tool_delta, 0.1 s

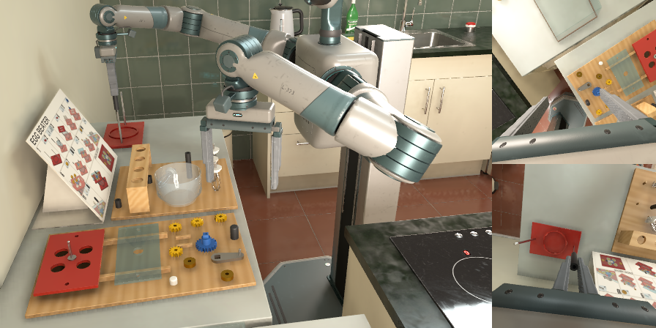R -472 527 1608, 0 100 0, 20 0 -98, 17. L -15 480 872, 0 100 0, -97 0 23, 128. Base. Camera 743, -1 46 89, 100 1 0

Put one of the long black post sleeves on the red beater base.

R500500525500500500483 L500500500 B500500500
